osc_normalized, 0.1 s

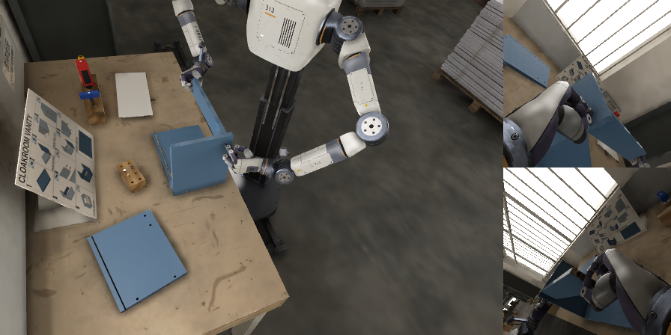R 285 -242 1087, 57 82 1, 82 -57 0, 0, tips 18 40 103, 20 51 104, 7 46 60, -10 44 54, -23 43 48. L 479 45 1090, -28 -96 6, -96 28 1, 0, tips 21 -44 80, 17 -48 125, 6 -44 75, -10 -40 66, -23 -39 60. Base. Camera 1152 382 1888, -61 -21 -76, -50 85 16

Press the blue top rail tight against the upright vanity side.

[-0.014, -0.022, -0.001, 0.003, -0.002, -0.009, 1.00, -0.003, -0.023, 0.013, -0.004, 0.021, 0.013, 0.000, -0.001, 0.006, 0.000, 0.000, 0.000, 0.000, 0.000, 0.000, 0.017, 0.022, 0.002, 0.000, 0.000, 0.000, 1.00, 0.000, 0.000, 0.000, -0.002, 0.007, 0.001, 0.000, 0.000, 0.000, 0.000, 0.000, 0.000, 0.000, 0.000, 0.000, 0.000, 0.000, 0.000]
